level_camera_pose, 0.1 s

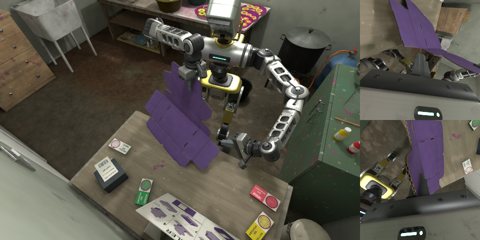R 25 583 613, -3 100 -2, -78 -4 -62, 2. L 169 757 429, -66 55 52, -39 -84 39, 0. Base. Camera 969, -4 80 60, 100 5 0
R506646403497600498422496438002 L542689357434555552461416539000 B500500500

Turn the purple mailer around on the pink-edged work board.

R505644401496600498410496456000 L544692355435559549480425563000
